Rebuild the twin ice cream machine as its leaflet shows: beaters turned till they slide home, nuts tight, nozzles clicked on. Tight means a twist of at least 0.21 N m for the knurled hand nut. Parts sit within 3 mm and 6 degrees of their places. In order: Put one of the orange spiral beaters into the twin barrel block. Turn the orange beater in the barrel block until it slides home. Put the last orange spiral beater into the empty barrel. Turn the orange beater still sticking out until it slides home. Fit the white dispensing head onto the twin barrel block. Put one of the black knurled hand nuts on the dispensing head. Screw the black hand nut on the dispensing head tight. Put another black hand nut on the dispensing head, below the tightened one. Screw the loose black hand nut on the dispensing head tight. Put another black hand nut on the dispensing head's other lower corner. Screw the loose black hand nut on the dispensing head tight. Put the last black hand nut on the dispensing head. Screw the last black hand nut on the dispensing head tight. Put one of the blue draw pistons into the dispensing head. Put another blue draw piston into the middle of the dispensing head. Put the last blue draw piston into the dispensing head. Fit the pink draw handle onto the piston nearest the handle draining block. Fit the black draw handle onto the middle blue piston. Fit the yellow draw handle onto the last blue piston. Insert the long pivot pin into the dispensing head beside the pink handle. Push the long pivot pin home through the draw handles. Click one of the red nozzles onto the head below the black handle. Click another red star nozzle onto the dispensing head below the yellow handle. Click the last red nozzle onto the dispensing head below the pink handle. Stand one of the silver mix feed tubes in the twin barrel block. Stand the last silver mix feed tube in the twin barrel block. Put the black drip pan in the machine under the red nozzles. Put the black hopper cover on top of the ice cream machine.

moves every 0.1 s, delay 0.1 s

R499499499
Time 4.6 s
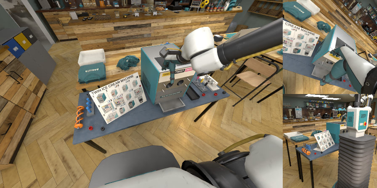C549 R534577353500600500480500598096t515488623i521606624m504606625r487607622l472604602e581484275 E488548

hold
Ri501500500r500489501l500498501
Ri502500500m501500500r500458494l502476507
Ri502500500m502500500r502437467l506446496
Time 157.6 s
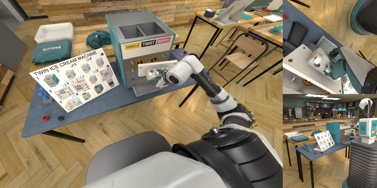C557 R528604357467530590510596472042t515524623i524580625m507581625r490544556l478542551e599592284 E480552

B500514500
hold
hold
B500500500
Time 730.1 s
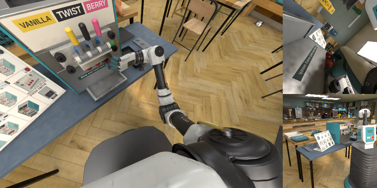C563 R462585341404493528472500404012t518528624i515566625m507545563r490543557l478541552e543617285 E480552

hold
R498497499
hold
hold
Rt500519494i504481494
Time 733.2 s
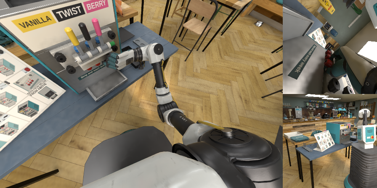C563 R460583341404494528472500404011t520529624i515566625m507545562r490543556l478542551e541616285 E480552

R500505499t498508498i501490498
R500506499t499508498i501492498
R500508499t501507498m500500501
R499509499i501493498l500499501
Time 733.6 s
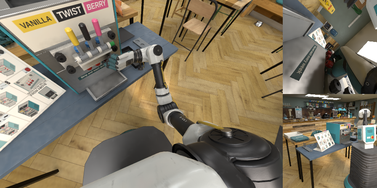C563 R460584341404493528472500404012t515528624i515566625m507545562r490543556l478542551e541617285 E480552

R499509499500500498500t504506499r500500501
R499506499i501494499m500500501
R499505498m500500502r500500501
R499505498r500500501l501500501
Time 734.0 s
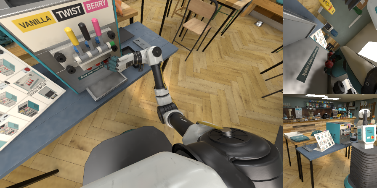C563 R460588341404494528472500404012t518528624i515567625m507545564r490543557l478541552e541617284 E480552

R499503499
hold
R500499499
Rm499500501r500499501
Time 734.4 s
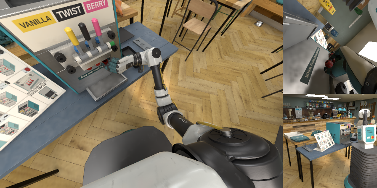C563 R460590341404494528472500404012t518528624i515567626m506544565r490542559l479541553e541617283 E480552

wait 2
R501500497500499500500t502509498i501490498
R503502496t502511497i501488497m500500499r499501499
R506505495t502512497m500500498r499501498l500500499
R508507494500500501500
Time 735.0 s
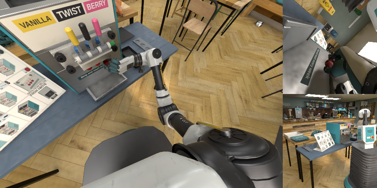C563 R461591340404494527473500404011t520529624i515566626m506544565r490542558l479541552e543618283 E480552

R507507494t500511497i502488497r500501498
R505505495500499501500
hold
hold
